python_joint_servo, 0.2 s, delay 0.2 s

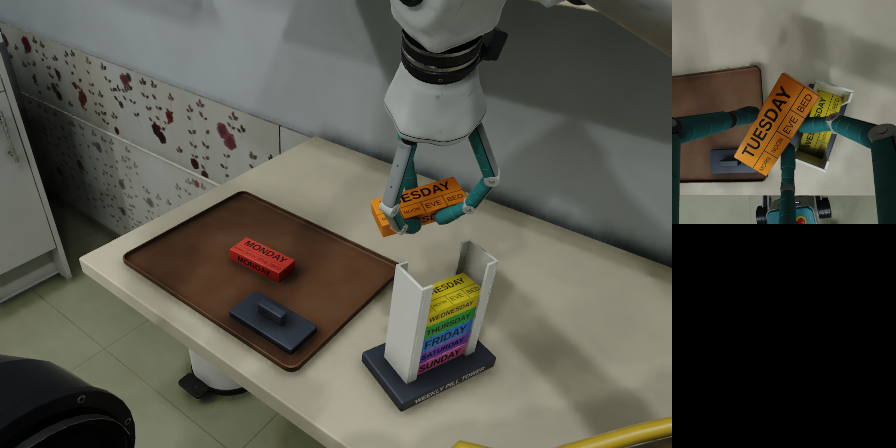R joints 148 57 -101 115 -74 88 11, 526 -169 1023, 37 9 -92, -62 -71 -32, 37, tips 0 -34 199, 14 14 197, -15 14 197. Torso joints 168. Camera 50 -319 1337, 72 39 -57, 50 -87 4
arm.servo_j([2.583, 0.991, -1.756, 2.002, -1.288, 1.534, 0.195])
arm.gripper.move(0.037)
arm.move_thumb(0.000, -0.034, 0.199)
arm.move_index(0.014, 0.014, 0.197)
arm.move_middle(-0.015, 0.014, 0.197)
torso.move(0.168)

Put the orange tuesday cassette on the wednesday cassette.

arm.servo_j([2.491, 1.011, -1.808, 1.800, -1.136, 1.684, -0.238])
arm.gripper.move(0.022)
arm.move_thumb(0.000, -0.014, 0.194)
arm.move_index(0.008, -0.002, 0.193)
arm.move_middle(-0.010, 0.000, 0.193)
